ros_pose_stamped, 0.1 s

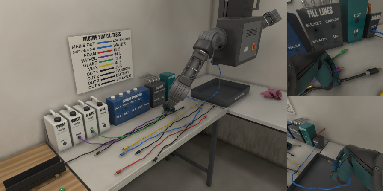R 323 -394 275, -22 41 -89, 97 10 -20, 1, tips 20 36 106, 19 59 108, 6 46 63, -10 44 56. L 383 157 -5, 1 -39 -92, -100 -2 0, 3, tips 19 -31 106, 19 -55 107, 7 -44 73, -10 -40 65. Base. Camera -599 1339 789, 68 -62 -39, -68 -73 -3
right_pose: {position: {x: 0.3234, y: -0.3936, z: 0.2750}, orientation: {x: -0.666, y: -0.707, z: -0.074, w: 0.228}}
right_gripper: {position: 0.0013}
right_thumb: {thumb_x: 0.0203, thumb_y: 0.0362, thumb_z: 0.1061}
right_index: {index_x: 0.0191, index_y: 0.0593, index_z: 0.1078}
right_middle: {middle_x: 0.0064, middle_y: 0.0457, middle_z: 0.0626}
right_ring: {ring_x: -0.0101, ring_y: 0.0435, ring_z: 0.0558}
left_pose: {position: {x: 0.3829, y: 0.1571, z: -0.0046}, orientation: {x: 0.701, y: -0.685, z: 0.144, w: 0.141}}
left_gripper: {position: 0.0033}
left_thumb: {thumb_x: 0.0191, thumb_y: -0.0309, thumb_z: 0.1061}
left_index: {index_x: 0.0190, index_y: -0.0545, index_z: 0.1073}
left_middle: {middle_x: 0.0066, middle_y: -0.0438, middle_z: 0.0733}
left_ring: {ring_x: -0.0101, ring_y: -0.0400, ring_z: 0.0651}
base: {forward: 0.0000, left: 0.0000, turn_left: 0.000}

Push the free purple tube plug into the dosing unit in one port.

right_pose: {position: {x: 0.3235, y: -0.3943, z: 0.2755}, orientation: {x: -0.666, y: -0.707, z: -0.074, w: 0.228}}
right_gripper: {position: 0.0000}
right_thumb: {thumb_x: 0.0203, thumb_y: 0.0453, thumb_z: 0.1018}
right_index: {index_x: 0.0199, index_y: 0.0501, index_z: 0.1027}
right_middle: {middle_x: 0.0064, middle_y: 0.0457, middle_z: 0.0627}
right_ring: {ring_x: -0.0106, ring_y: 0.0435, ring_z: 0.0553}
left_pose: {position: {x: 0.3830, y: 0.1564, z: -0.0040}, orientation: {x: 0.701, y: -0.684, z: 0.146, w: 0.138}}
left_gripper: {position: 0.0000}
left_thumb: {thumb_x: 0.0199, thumb_y: -0.0527, thumb_z: 0.0943}
left_index: {index_x: 0.0230, index_y: -0.0360, index_z: 0.0938}
left_middle: {middle_x: 0.0066, middle_y: -0.0437, middle_z: 0.0708}
left_ring: {ring_x: -0.0101, ring_y: -0.0400, ring_z: 0.0626}
